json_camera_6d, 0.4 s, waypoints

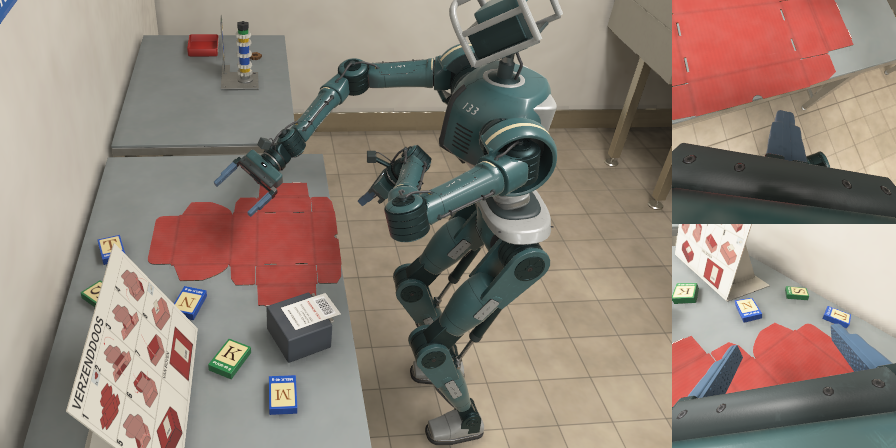R -257 -70 1750, -67 69 -29, -74 -64 21, 110. L 74 -64 1842, -60 45 66, 40 -55 73, 0. Base. Camera 1985, 4 -79 -61
{"right": {"position": [-0.257, -0.070, 1.750], "rotation": [0.041, -0.349, -0.936, -0.741, -0.639, 0.206], "gripper": 0.110}, "left": {"position": [0.074, -0.064, 1.842], "rotation": [-0.694, -0.705, -0.145, 0.402, -0.547, 0.734], "gripper": 0.000}, "base": [0.000, 0.000, 0.000]}

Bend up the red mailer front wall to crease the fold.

{"right": {"position": [-0.271, -0.039, 1.807], "rotation": [-0.501, -0.416, -0.759, -0.453, -0.620, 0.640], "gripper": 0.110}, "left": {"position": [0.074, -0.064, 1.842], "rotation": [-0.695, -0.704, -0.145, 0.401, -0.547, 0.735], "gripper": 0.000}, "base": [0.000, 0.000, 0.000]}
